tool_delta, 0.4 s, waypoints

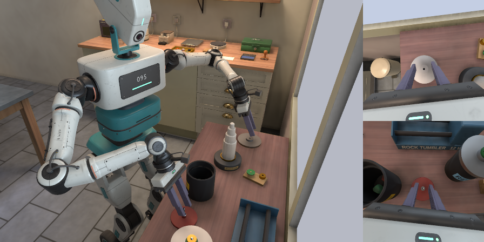R 11 721 583, 36 91 -21, -51 0 -86, 34. L 354 709 1040, 39 91 -13, -31 0 -95, 52. Base. Camera 779, 0 53 85, 100 0 0

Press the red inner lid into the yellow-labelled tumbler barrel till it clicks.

R486499529500500500500 L500500500 B500500500
